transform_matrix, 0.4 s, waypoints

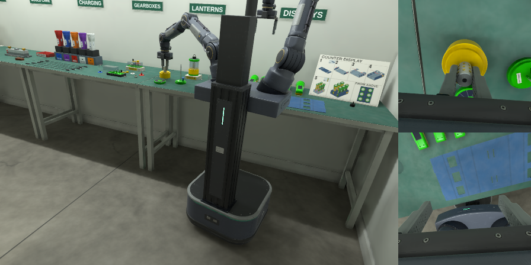R 373 56 1184, 0 0 -100, 0 -100 0, 110. L 276 758 867, 0 0 -100, 16 -99 0, 23. Base. Camera -1269 -478 1266, 78 45 -43, 52 -85 5
right matrix: 1.000 0.000 -0.002 0.373 0.000 -1.000 -0.002 0.056 -0.002 0.002 -1.000 1.184; gripper: 0.110
left matrix: 0.987 0.162 -0.005 0.276 0.162 -0.987 0.002 0.758 -0.004 -0.002 -1.000 0.867; gripper: 0.023
base: 0.000 0.000 0.000

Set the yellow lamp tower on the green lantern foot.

right matrix: 1.000 0.000 -0.001 0.373 0.000 -1.000 -0.002 0.055 -0.001 0.002 -1.000 1.184
left matrix: 0.987 0.162 -0.006 0.275 0.162 -0.987 0.001 0.654 -0.005 -0.002 -1.000 0.998; gripper: 0.013
